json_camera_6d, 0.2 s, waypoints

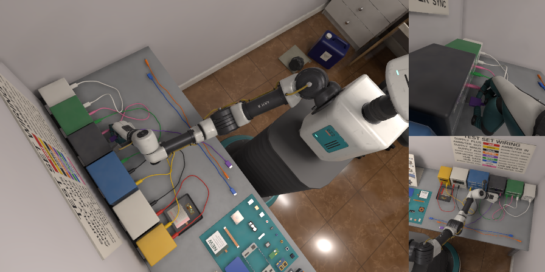R -380 11 1077, -55 41 73, -48 -87 12, 7, tips 13 32 106, 18 62 109, 7 45 63, -10 43 55, -22 42 51. Base. Camera 1118, 18 -29 -94
{"arm": {"position": [-0.380, 0.011, 1.077], "rotation": [-0.681, 0.284, -0.675, -0.481, -0.869, 0.119], "gripper": 0.007, "thumb": [0.013, 0.032, 0.106], "index": [0.018, 0.062, 0.109], "middle": [0.007, 0.045, 0.063], "ring": [-0.010, 0.043, 0.055], "little": [-0.022, 0.042, 0.051]}, "base": [0.000, 0.000, 0.000]}

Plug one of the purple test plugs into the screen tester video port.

{"arm": {"position": [-0.384, 0.014, 1.075], "rotation": [-0.680, 0.284, -0.676, -0.481, -0.869, 0.118], "gripper": 0.000, "thumb": [0.015, 0.038, 0.103], "index": [0.020, 0.050, 0.102], "middle": [0.007, 0.044, 0.063], "ring": [-0.010, 0.043, 0.056], "little": [-0.021, 0.042, 0.051]}, "base": [0.000, 0.000, 0.000]}
